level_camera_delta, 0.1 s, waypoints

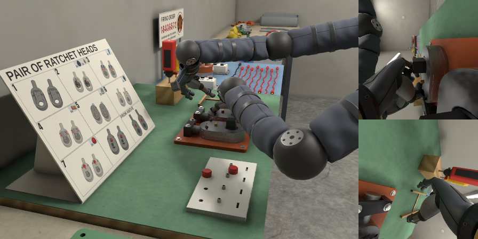R 73 364 1157, 64 69 35, -66 26 70, 87, tips 15 -4 124, 23 97 125, 6 97 125, -10 40 66, -21 39 60. L 125 373 1065, -48 61 63, -68 19 -70, 8, tips 18 -29 106, 19 -59 109, 7 -43 67, -10 -41 60, -22 -40 54. Base. Camera 422, 0 37 93, 100 0 0

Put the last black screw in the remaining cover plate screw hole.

R500499499500500500501t500499500i500500500m500500500r500501499l500500500 L500480500499500499497t499496499i499498499m500500505r500501505l500500503 B500500499
